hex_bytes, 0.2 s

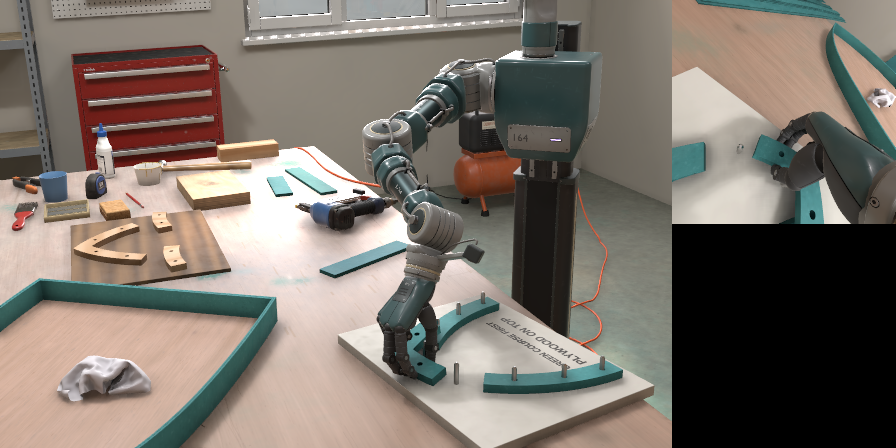R 111 648 1182, 20 98 -6, -79 13 -60, 30, tips 15 24 124, 24 69 125, 6 69 124, -10 40 59, -21 39 54. Base. Camera 684, -1 32 95, 100 4 0

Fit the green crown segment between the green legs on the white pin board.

8167F97B4800800800D7B8008008008008008008008008008008008007FE8077F3800800800
